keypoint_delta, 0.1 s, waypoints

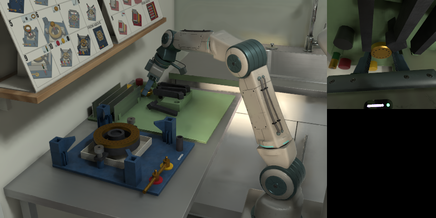R -73 591 1400, -47 88 8, -16 0 -99, 45. Base. Camera 623, 0 43 90, 100 1 0

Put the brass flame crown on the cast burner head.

R501488500499501489502500509 B500500500
